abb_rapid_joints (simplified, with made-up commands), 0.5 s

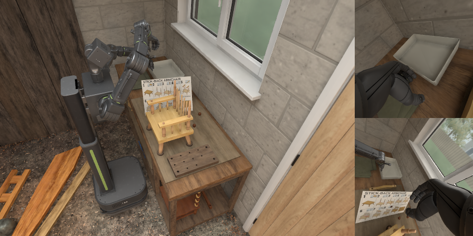R joints 144 0 -98 71 121 -71 38, 430 151 620, 0 0 -100, 80 60 0, 21, tips 12 23 104, 18 56 105, 3 56 105, -11 57 102, -23 58 92. L joints 103 70 -122 70 77 -54 79, 548 578 220, 12 -24 -96, -39 -90 18, 42, tips 13 -13 104, 18 -67 105, 3 -67 105, -10 -67 102, -23 -69 92. Torso joints 734. Base. Camera 65 -1153 1243, 29 67 -68, 92 -38 2
T_ROB_R: MoveAbsJ [143.6,0.4,-97.5,71.1,121.1,-71.0,37.6], v10, fine, tool0;
T_ROB_R: g_MoveTo 21.0;
T_ROB_R: Set_thumb [12.1,22.7,104.0];
T_ROB_R: Set_index [17.6,56.2,105.1];
T_ROB_R: Set_middle [3.3,56.5,105.1];
T_ROB_R: Set_ring [-10.5,56.9,102.1];
T_ROB_R: Set_little [-22.9,58.4,91.8];
T_ROB_L: MoveAbsJ [102.9,70.4,-121.9,70.1,76.9,-53.9,79.1], v10, fine, tool0;
T_ROB_L: g_MoveTo 41.5;
T_ROB_L: Set_thumb [12.6,-12.5,104.5];
T_ROB_L: Set_index [17.6,-66.6,105.4];
T_ROB_L: Set_middle [3.3,-66.7,105.3];
T_ROB_L: Set_ring [-10.1,-67.3,102.2];
T_ROB_L: Set_little [-22.6,-69.2,92.0];
Set_torso [733.7];
Set_base [0.0,0.0,0.0];

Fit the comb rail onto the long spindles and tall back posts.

T_ROB_R: MoveAbsJ [143.6,0.4,-97.5,71.3,121.1,-70.9,37.7], v10, fine, tool0;
T_ROB_R: g_MoveTo 21.3;
T_ROB_R: Set_thumb [12.2,23.0,104.1];
T_ROB_R: Set_index [17.6,55.7,105.0];
T_ROB_R: Set_middle [3.3,56.1,105.1];
T_ROB_R: Set_ring [-10.5,56.2,102.0];
T_ROB_R: Set_little [-22.8,57.7,91.8];
T_ROB_L: MoveAbsJ [89.7,56.5,-120.3,69.9,73.1,-57.3,115.0], v300, fine, tool0;
T_ROB_L: g_MoveTo 42.3;
T_ROB_L: Set_thumb [12.7,-12.0,104.5];
T_ROB_L: Set_index [17.3,-66.7,105.4];
T_ROB_L: Set_middle [3.3,-66.2,105.3];
T_ROB_L: Set_ring [-10.1,-67.1,102.2];
T_ROB_L: Set_little [-22.7,-69.0,92.0];
